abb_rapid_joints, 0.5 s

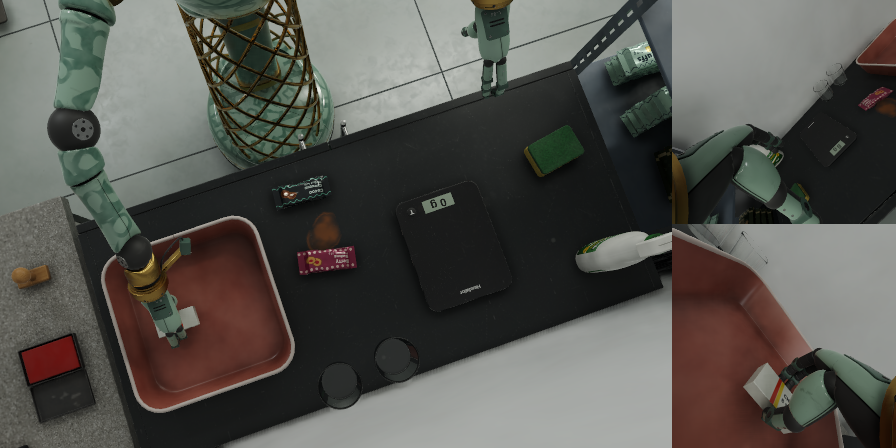R joints 85 32 49 47 81 16 -141, 576 -297 51, 12 -11 -99, 99 1 12, 33, tips 13 17 104, 18 62 106, 3 63 105. L joints 154 80 59 113 93 84 -148, 374 303 329, 0 0 -100, -100 0 0, 81, tips 13 10 103, 18 -89 104, 3 -89 105. Torso joints 771. Camera 646 -22 1248, -12 5 -99, 33 95 1
T_ROB_R: MoveAbsJ [84.8,32.2,48.8,47.0,80.6,15.7,-140.6], vmax, fine, tool0;
T_ROB_R: g_MoveTo 32.5;
T_ROB_R: Set_thumb [12.7,17.2,104.3];
T_ROB_R: Set_index [18.1,62.0,105.6];
T_ROB_R: Set_middle [3.2,62.6,105.5];
T_ROB_L: MoveAbsJ [154.3,79.8,59.2,113.5,92.6,84.4,-147.8], vmax, fine, tool0;
T_ROB_L: g_MoveTo 80.6;
T_ROB_L: Set_thumb [12.7,10.3,103.3];
T_ROB_L: Set_index [17.8,-89.0,104.3];
T_ROB_L: Set_middle [3.5,-89.5,105.3];
Set_torso [771.1];

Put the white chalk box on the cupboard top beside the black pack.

T_ROB_R: MoveAbsJ [102.9,37.7,45.5,74.3,61.3,29.2,-117.2], vmax, fine, tool0;
T_ROB_R: g_MoveTo 17.4;
T_ROB_R: Set_thumb [12.9,24.3,103.2];
T_ROB_R: Set_index [18.0,57.7,105.2];
T_ROB_R: Set_middle [3.3,59.7,105.0];
T_ROB_L: MoveAbsJ [154.2,79.7,59.2,113.3,92.6,84.3,-147.8], vmax, fine, tool0;
